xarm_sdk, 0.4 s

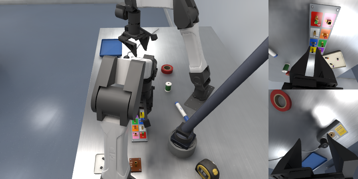R 398 -294 116, 0 0 -100, 5 100 0, 75. L 179 -2 43, 14 -20 -97, 84 54 0, 18. Camera -146 482 687, 45 -60 -66, -80 -60 0
right.set_servo_cartesian([397.5, -294.4, 115.5, 179.8, 0.2, 177.1])
right.set_gripper_position(850)
left.set_servo_cartesian([179.3, -1.6, 43.4, 179.7, 14.3, 122.7])
left.set_gripper_position(201)

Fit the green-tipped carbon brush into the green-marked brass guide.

left.set_servo_cartesian([171.9, 7.1, 43.8, 180.0, 14.5, 106.9])
left.set_gripper_position(198)
